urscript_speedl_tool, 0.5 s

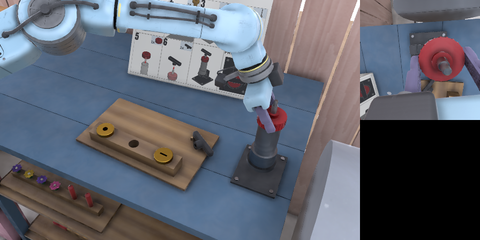R 193 480 539, 47 87 -15, -30 -1 -95, 57. Camera 1483, -1 69 72, 100 1 0

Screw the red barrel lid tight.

speedl(in_tool([0.005, -0.006, 0.002, -0.09, 0.00, 0.18]), a=5)
rq_move(7)
